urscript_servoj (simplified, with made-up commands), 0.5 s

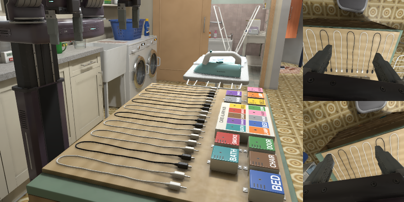R joints 17 3 19 128 0 30 -17, 313 -269 304, 0 0 -100, 0 100 0, 94. L joints -24 12 8 123 0 37 24, 344 62 329, 0 0 -100, 0 100 0, 94. Torso joints 891. Base. Camera 920 -914 390, -41 85 -32, 90 44 0
right: servoj([0.3039, 0.0574, 0.3324, 2.2333, -0.0008, 0.5193, -0.3036])
right: rq_move(0)
left: servoj([-0.4188, 0.2101, 0.1360, 2.1453, 0.0002, 0.6502, 0.4185])
left: rq_move(0)
set_torso([0.891])
set_base([0.000, 0.000, 0.0000])

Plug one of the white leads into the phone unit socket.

right: servoj([0.2977, 0.0522, 0.3321, 2.2382, -0.0024, 0.5191, -0.2959])
left: servoj([-0.4137, 0.2053, 0.1371, 2.1510, 0.0016, 0.6475, 0.4124])
set_base([0.077, -0.112, 0.0949])
